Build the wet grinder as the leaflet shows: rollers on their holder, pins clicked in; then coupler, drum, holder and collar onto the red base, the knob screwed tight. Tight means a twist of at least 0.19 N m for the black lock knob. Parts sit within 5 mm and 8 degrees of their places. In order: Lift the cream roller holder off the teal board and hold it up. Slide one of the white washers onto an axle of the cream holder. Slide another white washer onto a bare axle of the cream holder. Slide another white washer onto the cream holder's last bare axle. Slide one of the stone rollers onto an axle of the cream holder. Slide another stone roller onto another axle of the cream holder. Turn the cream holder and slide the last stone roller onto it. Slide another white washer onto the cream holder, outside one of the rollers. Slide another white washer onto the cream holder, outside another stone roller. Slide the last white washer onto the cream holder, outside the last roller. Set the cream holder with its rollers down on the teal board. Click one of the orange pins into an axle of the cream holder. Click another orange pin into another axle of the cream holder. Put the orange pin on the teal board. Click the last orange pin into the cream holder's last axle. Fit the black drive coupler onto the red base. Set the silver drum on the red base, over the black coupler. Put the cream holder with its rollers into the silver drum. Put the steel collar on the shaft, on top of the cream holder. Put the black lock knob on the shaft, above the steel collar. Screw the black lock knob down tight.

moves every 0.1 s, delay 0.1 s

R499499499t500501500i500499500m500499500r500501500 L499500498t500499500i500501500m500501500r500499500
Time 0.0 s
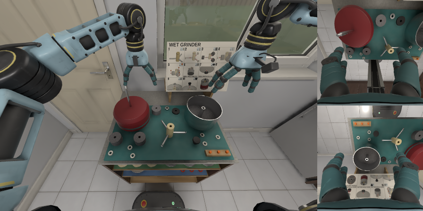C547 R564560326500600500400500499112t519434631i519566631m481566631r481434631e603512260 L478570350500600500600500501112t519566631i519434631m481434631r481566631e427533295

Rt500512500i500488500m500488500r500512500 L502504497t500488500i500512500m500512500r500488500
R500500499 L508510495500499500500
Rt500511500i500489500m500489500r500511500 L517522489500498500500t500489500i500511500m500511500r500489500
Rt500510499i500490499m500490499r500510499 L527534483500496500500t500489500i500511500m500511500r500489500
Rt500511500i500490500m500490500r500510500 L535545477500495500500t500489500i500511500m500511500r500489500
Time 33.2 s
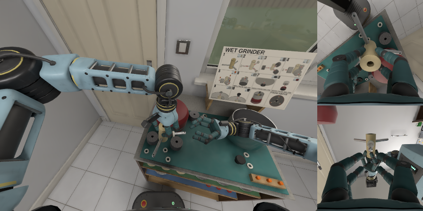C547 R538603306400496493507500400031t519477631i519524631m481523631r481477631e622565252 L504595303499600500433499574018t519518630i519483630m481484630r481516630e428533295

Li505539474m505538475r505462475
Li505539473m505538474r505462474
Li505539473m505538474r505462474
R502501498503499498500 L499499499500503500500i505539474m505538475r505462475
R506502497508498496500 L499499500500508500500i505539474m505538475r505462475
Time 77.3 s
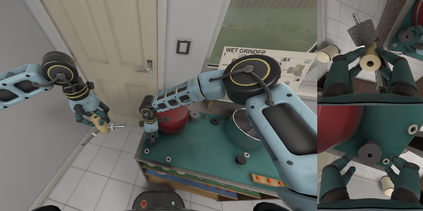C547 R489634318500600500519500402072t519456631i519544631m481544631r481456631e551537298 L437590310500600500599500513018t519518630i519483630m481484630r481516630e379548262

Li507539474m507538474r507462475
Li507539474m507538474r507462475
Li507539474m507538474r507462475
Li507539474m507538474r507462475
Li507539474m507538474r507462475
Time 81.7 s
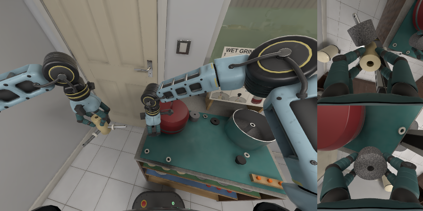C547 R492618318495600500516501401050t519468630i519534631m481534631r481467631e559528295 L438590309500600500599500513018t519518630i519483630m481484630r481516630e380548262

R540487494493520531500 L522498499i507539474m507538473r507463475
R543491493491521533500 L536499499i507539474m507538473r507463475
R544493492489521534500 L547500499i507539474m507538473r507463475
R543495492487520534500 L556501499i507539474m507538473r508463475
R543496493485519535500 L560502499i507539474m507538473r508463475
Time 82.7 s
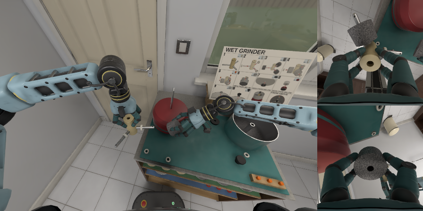C547 R522610314416555495478459411050t519468630i519534631m481534631r481467631e619555262 L473593310499600500599501513018t519518630i519483630m481484630r481516630e403544288

R540497494479510534500 L561502499i507539474m507538473r508463475e555497526
R538497494479508533500 L559502499i507539474m507538473r508463475e553498521
R534496495481506530500 L553502499i507539474m507538473r508463475e550498516
R527496496485505524500 L542501499i507539474m507538473r508463475e541499511
R518496497489503517500t499528491i501455481m501456481r501543481 L529500499i507539474m507538473r508463475e527498506
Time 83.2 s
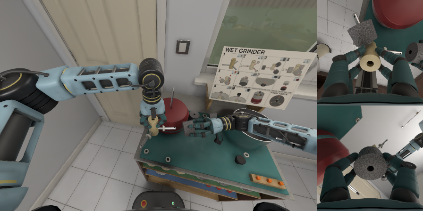C547 R536609312401516496492431428050t519468630i519534631m481534631r481467631e621561255 L495595310499600499599501513018t519518630i519483630m481484630r481516630e420543296

Ri501455481m501456481r501543481 Li507539474m507538473r508463475
Ri501455481m501456481r501544481 Li507539474m507538473r508463475
R499499498i501455481m501456481r501544481 Li507539474m507538473r508463475
Ri501455481m501456481r501543481 Li507539474m507538473r508463475
Ri501455481m501456481r501543481 Li507539474m507538473r508463475
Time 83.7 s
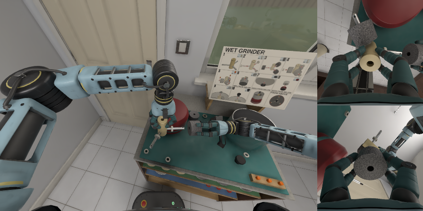C547 R541608311400500498501423436050t519468630i519534631m481534631r481467631e621563255 L502596311500600500599500513018t519518630i519483630m481484630r481516630e427543297

Ri501455481m501456481r501543481 L500497498i507539473m507538473r508463475
R499498498i501455481m501456481r501544481 Li507539473m507538473r508463475
R498498498i501455481m501456481r501544481 Li507539473m507538473r508463475
R496498497i501455481m501456481r501544481 Li507539474m507538473r508463475
Ri502455481m502456481r502543481 Li507539474m507538473r508463475
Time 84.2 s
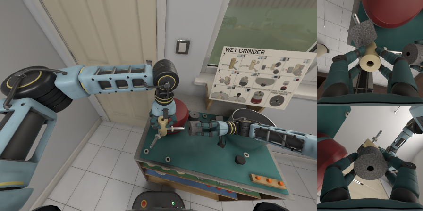C547 R541608311400500498501423436050t519468630i519534631m481534631r481467631e621563255 L502596311500600500599500513018t519518630i519483630m481484630r481516630e427543297

Ri502455481m502456481r502543481 Li507539473m507538473r508463475
Ri502455481m502456481r502544481 Li507539473m507538473r508463475
Ri502455481m502456481r502544481 Li507539473m507538473r508463475
Ri502455481m502456481r502544481 Li507539473m507538473r508463475
Ri502455481m502456481r502543481 Li507539473m507538473r508463475
R497498499i502455481m502456481r502544481 Li507539473m507538473r508463475
R492498499i502455481m502456481r502544481 Li507539473m507538473r508463475
R488498498i502455481m502456481r502544481 Li507539473m507538473r508463475
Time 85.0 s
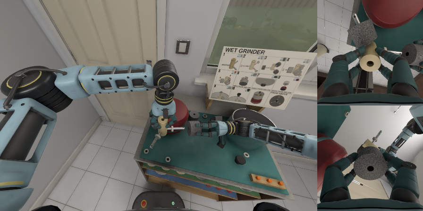C547 R540608311400500498501423436050t519468630i519534631m481534631r481467631e621563255 L502596311500600500599500513018t519518630i519483630m481484630r481516630e427543297

R484498498i502455481m502456481r502544481 Li507539473m507538473r508463475
R482498498i502455481m502456481r502544481 Li507539473m507538473r508463475
R479498498i502455481m502456481r502544481 Li507539473m507538473r508463475
R475498498i502455481m502456481r502544481 Li507539473m507538473r508463475
R469499498i502455481m502456481r502544481 Li507539473m507538473r508463475
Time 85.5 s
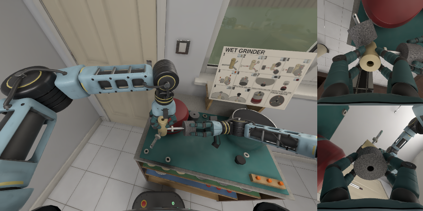C547 R533608311400500498501423436050t519468630i519534631m481534631r481467631e620564257 L502596311500600500599500513018t519518630i519483630m481484630r481516630e427543297

R465499498i502455481m502456481r502544481 Li507539473m507538473r508463475
R463499498i502455481m502456481r502544481 Li507539473m507538473r508463475
R467499498i502455481m502456481r502544481 Li507539473m507538473r508463475
R474498498i502455481m502456481r502544481e493503513 Li507539473m507538473r508463475
R483499498i502455481m502456481r502544481e495502509 Li507539473m507538473r508463475
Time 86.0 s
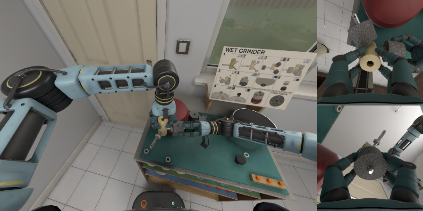C547 R519608311400500498501423436050t519468630i519534631m481534631r481467631e617567263 L502596311500600500599500513018t519518630i519483630m481484630r481516630e427543297

Ri502455481m502456481r502544481e497499506 Li507539473m507538473r508463475
Ri502455481m502456481r502544481 Li507539473m507538473r508463475
R498498498i502455481m502456481r502544481 Li507539473m507538473r508463475
Ri502455481m502456481r502544481 Li507539473m507538473r508463475
Ri502455481m502456481r502544481 Li507539473m507538473r508463475
R499499498t499523494i502463487m502463487r502536487 Li507539473m507538473r508463475
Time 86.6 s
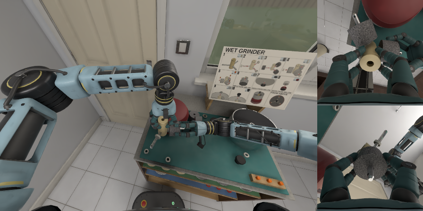C547 R517608311400500498501423436051t519467630i519534631m481534631r481467631e616567265 L502596311500600500599500513018t519518630i519483630m481484630r481516630e427543297

Rt499509498i501485497m501485497r501515497 L500497499i507539473m507538473r508463475
Rt500499500i500501500m500501500r500499500 L501497499i507539473m507538473r508463475
Rt500497500i500503500m500503500r500497500 Li507539473m507538473r508463475
Rt500496500i500505500m500505500r500496500 Li507539473m507538473r508463475
Rt500491500i500510500m500511500r500491500 Li507539473m507538473r508463475
R500498498t499491501m500508500r500490500 Li507539473m507538473r508463475
R507499498t499492501i500505500r500493500 Li507539473m507538473r508463475
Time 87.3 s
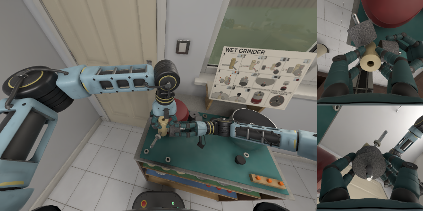C547 R517608311400500498501423436062t519460630i519539631m481539631r481461631e616567265 L503596311499600500599501513018t519518630i519483630m481484630r481516630e428543297

R518499499t499498501r500498500 Li507539473m507538473r508463475
R536499500500500499500t500501500 Li507539474m507538474r508463476
R552499502501500497500 Li507539474m507538474r508463476
R556501509504499491500 L499496498501496500500i507539473m507538473r508463475
R552503516507498484500t500501500 L499496498501490500500i507539473m507538473r508463475
